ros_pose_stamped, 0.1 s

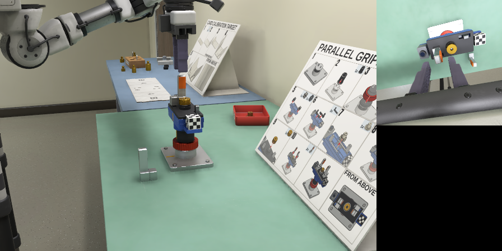R 547 -330 218, 0 0 -100, -20 -98 0, 34. Base. Camera 178 -1156 367, 40 86 -31, 90 -43 -2
pose: {position: {x: 0.5467, y: -0.3299, z: 0.2180}, orientation: {x: 0.995, y: -0.100, z: -0.001, w: 0.001}}
gripper: {position: 0.0344}
base: {forward: 0.0000, left: 0.0000, turn_left: 0.000}

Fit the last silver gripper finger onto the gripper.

pose: {position: {x: 0.5286, y: -0.3424, z: 0.2400}, orientation: {x: 0.995, y: -0.101, z: -0.001, w: 0.000}}
base: {forward: 0.0001, left: 0.0000, turn_left: 0.000}
